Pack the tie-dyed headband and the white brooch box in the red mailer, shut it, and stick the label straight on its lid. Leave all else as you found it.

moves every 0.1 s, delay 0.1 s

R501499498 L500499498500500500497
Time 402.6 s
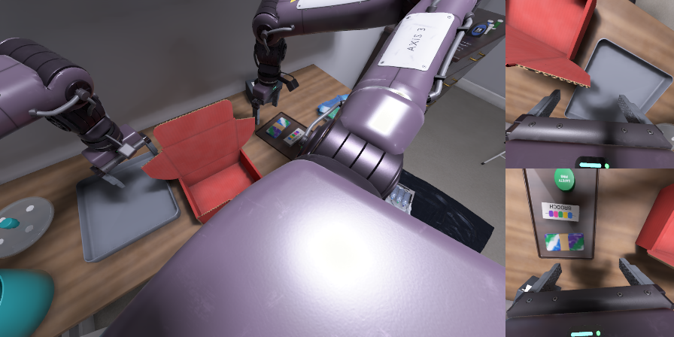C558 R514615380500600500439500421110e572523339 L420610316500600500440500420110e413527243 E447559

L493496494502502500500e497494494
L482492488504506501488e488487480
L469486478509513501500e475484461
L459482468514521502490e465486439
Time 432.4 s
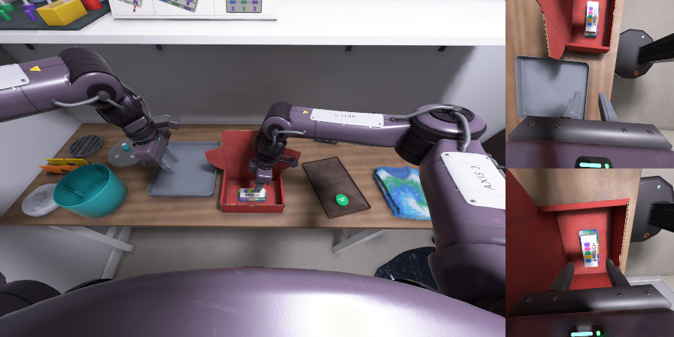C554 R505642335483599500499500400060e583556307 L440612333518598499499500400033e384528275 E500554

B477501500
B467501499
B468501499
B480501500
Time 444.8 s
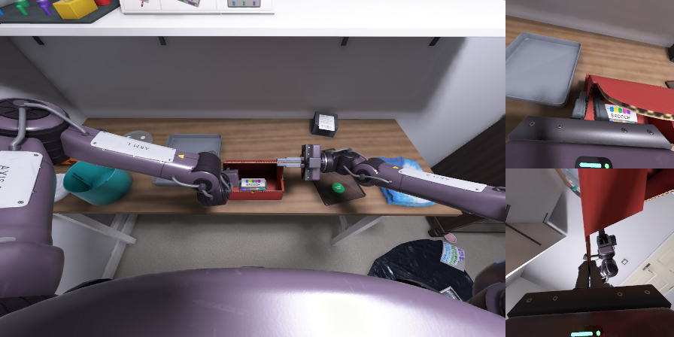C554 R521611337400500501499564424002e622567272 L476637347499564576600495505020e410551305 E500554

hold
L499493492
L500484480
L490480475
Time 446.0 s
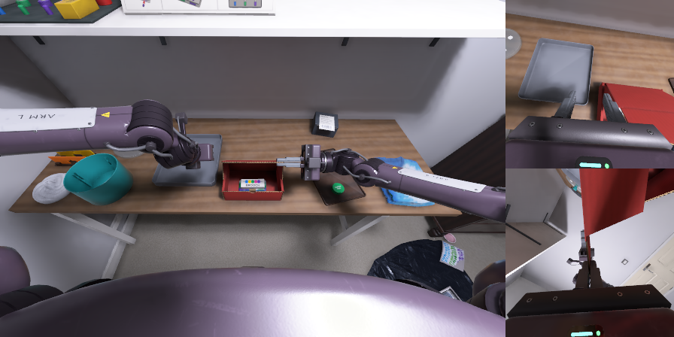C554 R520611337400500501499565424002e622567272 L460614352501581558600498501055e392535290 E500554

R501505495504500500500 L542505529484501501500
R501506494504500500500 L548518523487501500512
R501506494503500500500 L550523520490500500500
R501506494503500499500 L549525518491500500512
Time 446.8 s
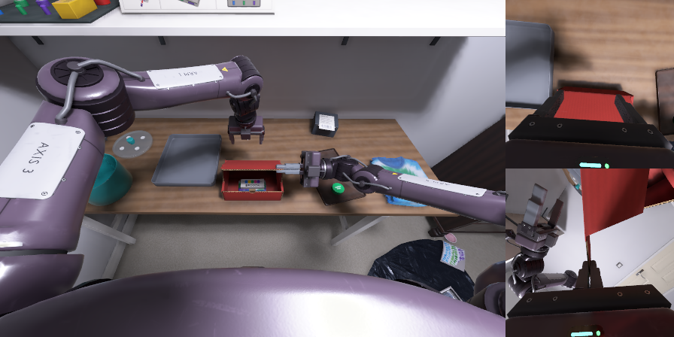C554 R520614332400499501499573431002e622567271 L496625372500597523600500499097e443541312 E500554

R499521490543501499500e495502508 L515541504
R498524491550501500500e493505511 L508541500500500500500
R498526494553501500500 L504540498
R499525499553500499500 L502531496
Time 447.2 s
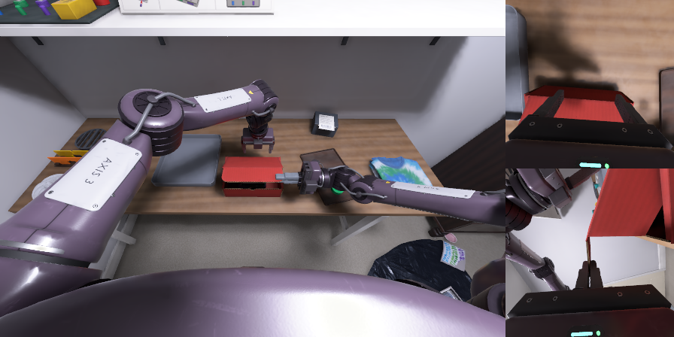C554 R520624328400499501499599487002e620567274 L507645375500599517600500498097e458553312 E500554

R499523503552499499500 L500519492
R499520506547499499500 L499508492502499500500
R498515507538500500500 L499502495503499500500
R498506503517500500500 L499499497504500500500
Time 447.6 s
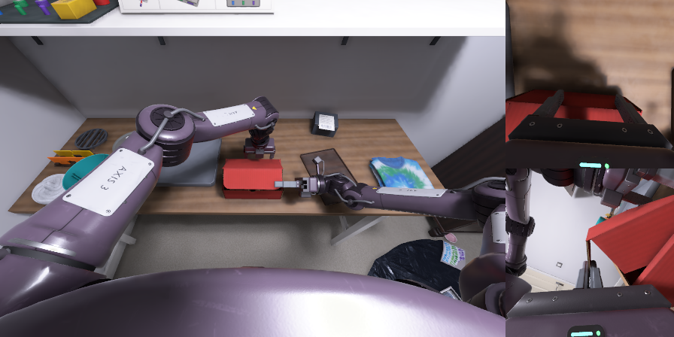C554 R520634329400500501500581559002e614572279 L508654373500598518600500499097e460558311 E500554

R498494496489501500500 L499498498506500500500
R499485491469501500518 L499498499507500499500
R499481490459500500500e511490490 L498498499508500499500
R499482492460500500500 L498498500509500500500
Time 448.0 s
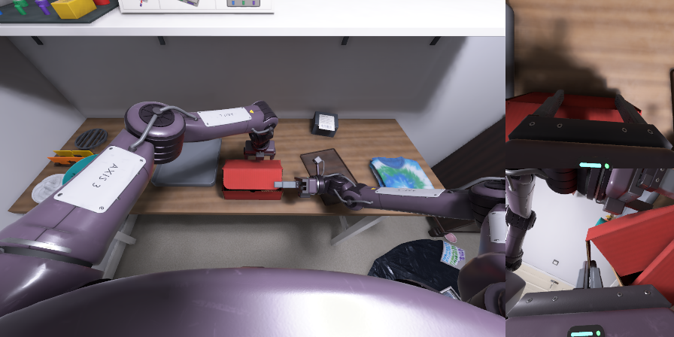C554 R520633329400500501501585553002e615572278 L508654373500597526600500499097e455557312 E500554

R499485495468500500500 L498498500509500500500
R500489491478500500500 L499498500508499500500
R499494482489500500500 L499498500508500500500e497497500
R499498476491500496491 L499499499506500500500
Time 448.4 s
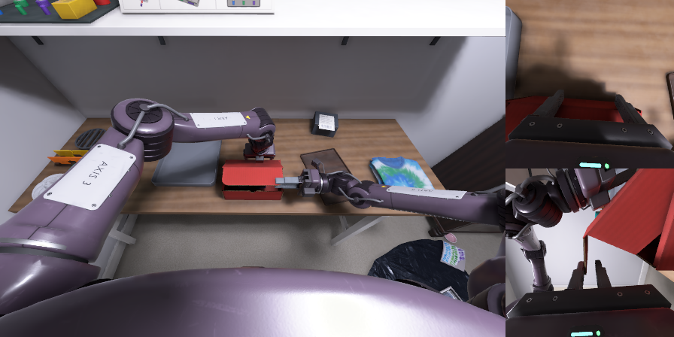C554 R520627326400500501500600506020e620568274 L508653374500592538600500499097e451556312 E500554

R501500475486499487500
R495499480480497478480e510474491
R483495489477493469500
R481497496481490463500
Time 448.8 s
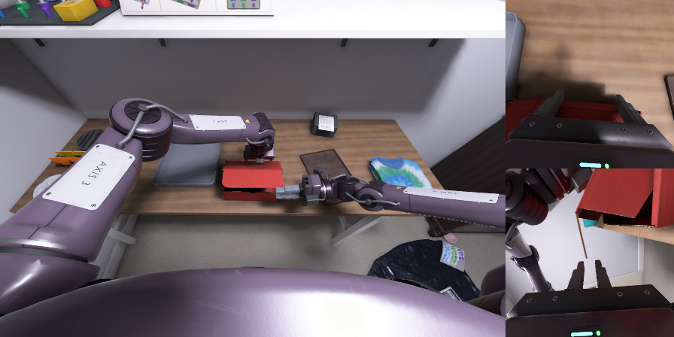C554 R519627317402518498518597484020e624560269 L508654374500591542600501499097e449556313 E500554

R488502504491489463500 L499500500
R496509509500491472500
R500514510506496486500
R501519509509499496500
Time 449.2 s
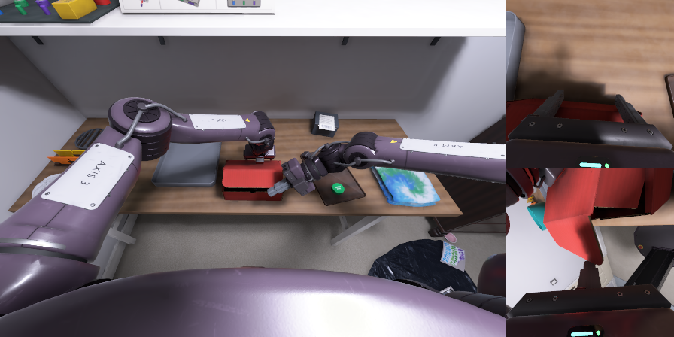C554 R515628318423561480564573475000e617547282 L508653374500591542600500499097e450556312 E500554

R500521509510500500500
R499521512511500500500
R498521515510500500500e495515506
R498518518510500500500
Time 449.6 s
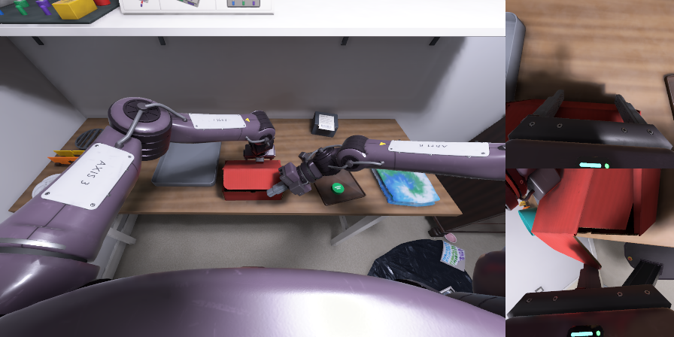C554 R515637322426566488567573485000e614549285 L508653375500591542600500499097e450556313 E500554

R498515519510500500500
R498512520511500500500
R499508519512501501500
R499505518512501501500
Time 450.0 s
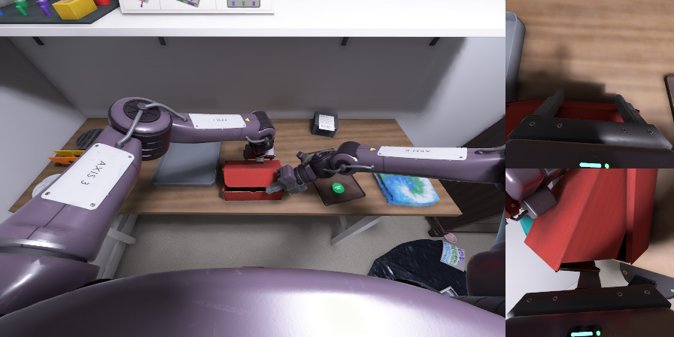C554 R515645329426567497567574496000e612554287 L508653374500591542600500499097e450556313 E500554

R499503516511500500500
R499501512510500500500 L499501498504500500500
R499500505510500500500 L499500498508500500500
R499498499510500500500 L499500498511501500500
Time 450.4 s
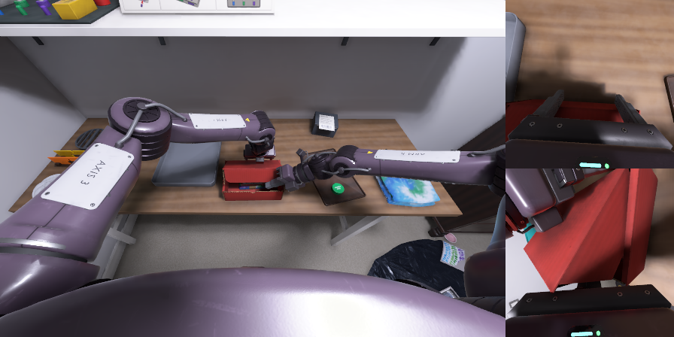C554 R515647336426566508567574507000e612556287 L508653374500590543600500499097e450556313 E500554

R499497497511500500500 L499500499513501500500
R499496496513500500500 L499501498514500500500
R499496496514501500500 L499501498514500500500
R499499496513501500500e508509489 L499501499514501500500
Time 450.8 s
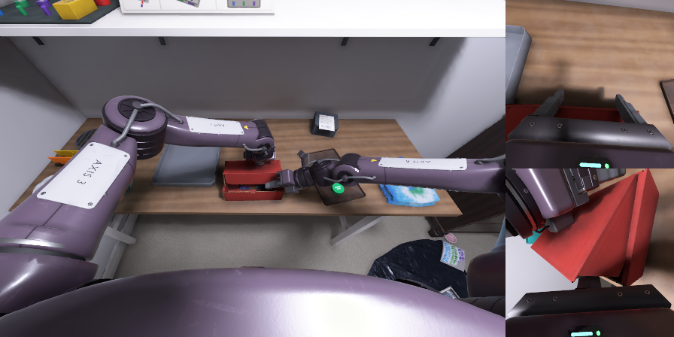C554 R515647335426565519567571520000e615556284 L508652375500582557600500499097e447556313 E500554

R499500496512500501500 L499501499514501500500e503502500
R499500497509500501500 L499501499511500500500
R499499499
L499503498503500500500
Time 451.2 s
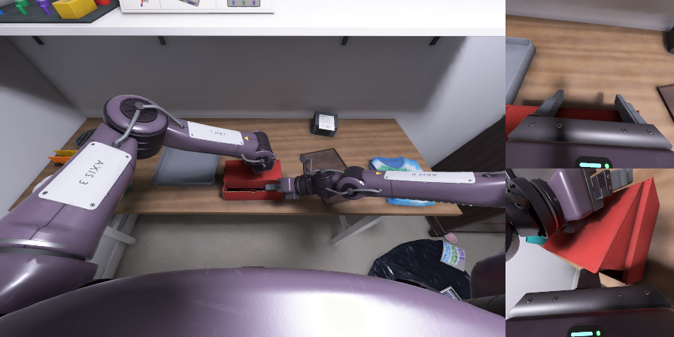C554 R515646333426560530567567531000e618559280 L508650376500572570600500499097e447555313 E500554

hold
hold
R499494491 L499503498505500500500
R502489482501500500523 L499502499507500500500
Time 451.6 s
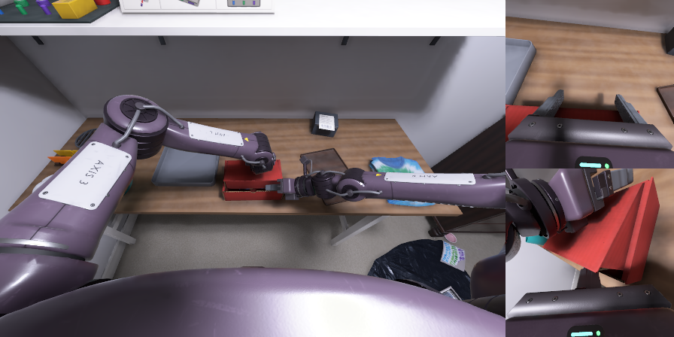C554 R515646333426560530567567531000e618559280 L509650375501571571600500499097e448555313 E500554

R517482481 L499502499509500500500
R535477485500500500540e525492454 L499501499510500500500
R547472489499500500540e524490446 L499499499510500500500
R551467492499500500538 L499498499511500500500
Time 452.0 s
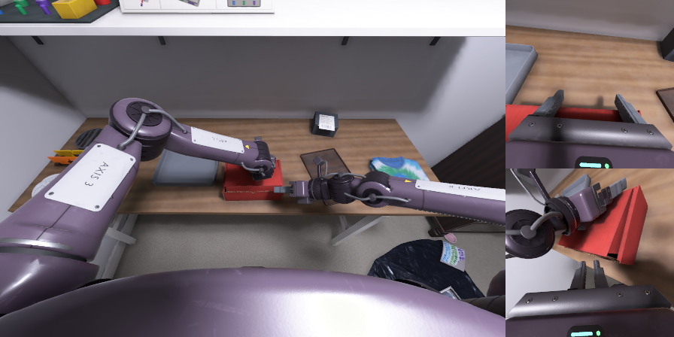C554 R525638326426560531567567532020e626557267 L509651375501562578600500499097e449557313 E500554

R544458497 L499499499511500500500
R536454501499499500507 L498499499510500500500
R525459503499499500500 L498498499510500500500
R516469502 L498499499510500500500
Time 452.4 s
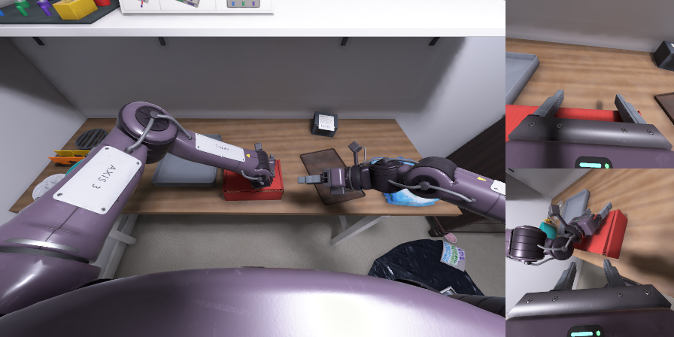C554 R544620326426560531567567532051e631553244 L508650376501550586600500499097e450558313 E500554

R508483501 L498499499509501500500
R502494499 L499499499507501500500
L498499499505500500500
L498500498504500500500
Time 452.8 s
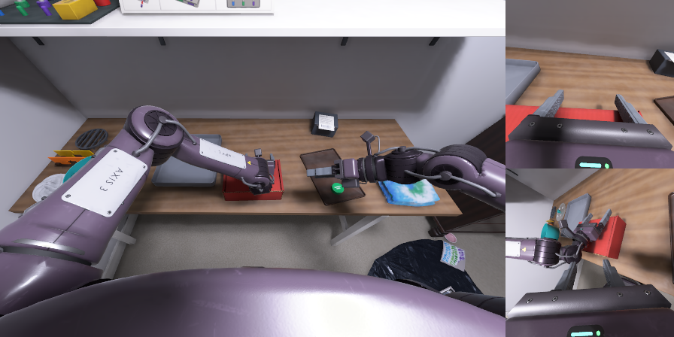C554 R547614327426560530567567532049e631552239 L508650376501542591600500499097e452560312 E500554

hold
hold
L498488498
L494475497499500500488
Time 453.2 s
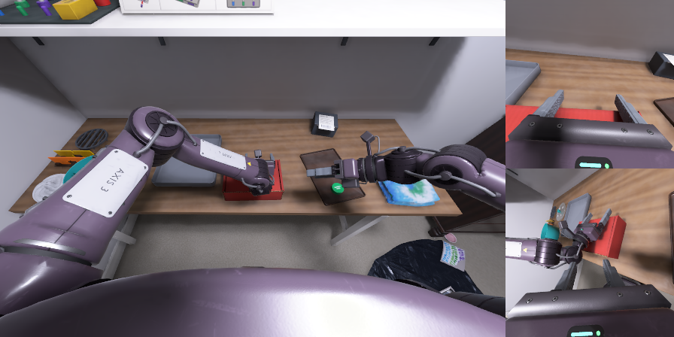C554 R547614327426560530567567532049e631552239 L508649375501540592600500499097e453560312 E500554

L478470495493500500500
L462475489485500500473
L452478486480500500500e448463496
L449480485478500500477e447463488
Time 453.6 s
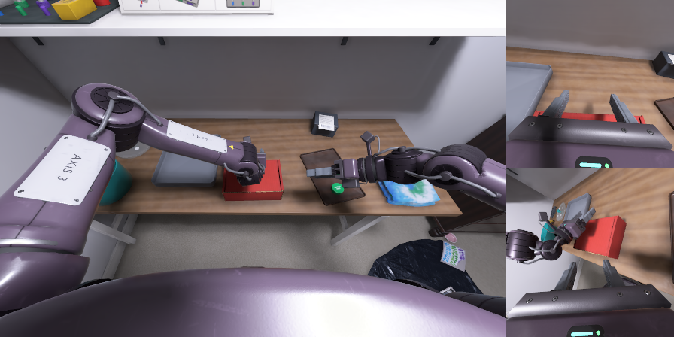C554 R547614326426560530567567532049e631552239 L497637372501553584600500499071e439550313 E500554

L448481484478500500500e447467482
L448481483477500500484
L449481483477500500500
L451482483479500500492
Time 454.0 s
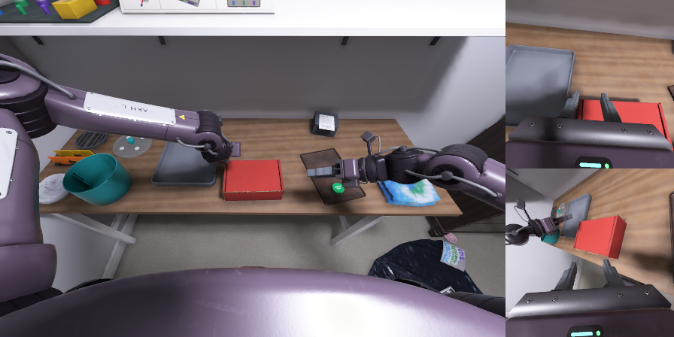C554 R547614326426560530567567532049e632552238 L475629366501578562600500499040e415535306 E500554

L461485486483500500500
L472489490487500500500
L485494495492500501500
L495499498
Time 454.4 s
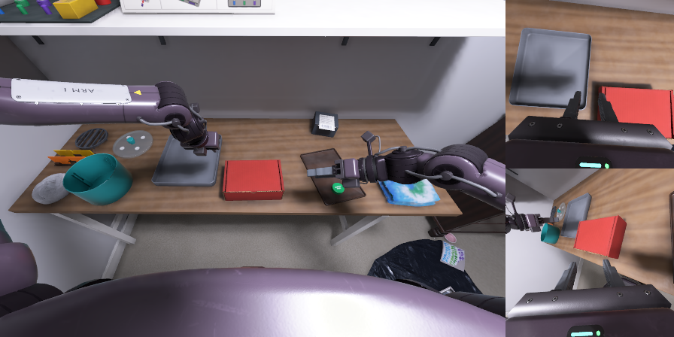C554 R547614327426560530567567532049e632552239 L460623361501590543600499499032e402530296 E500554

L499500499500499500500
hold
hold
hold
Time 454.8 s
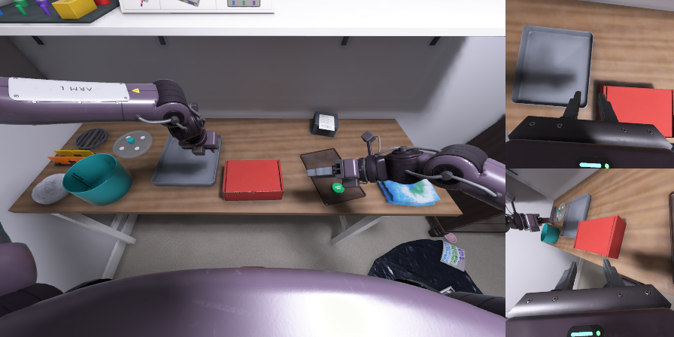C554 R547614326426560530567567532049e632552238 L460623361501591542600500499032e401530296 E500554

hold
L498500500
hold
hold
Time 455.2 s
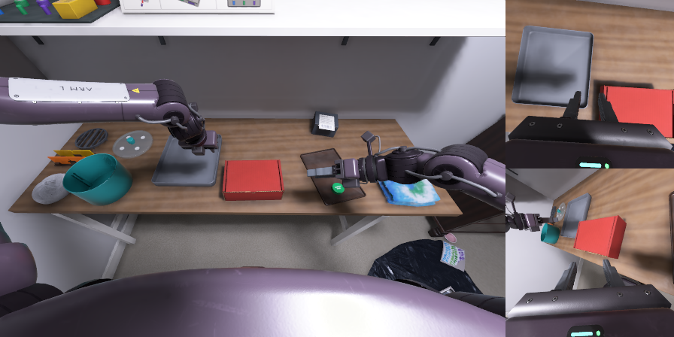C554 R547614326426560530567567532049e632552239 L459623361500591542600500499032e401530296 E500554

hold
R505504511497507498500
R513510526493515497500
R520516541489524496500
R526520551488531496500 L499500500
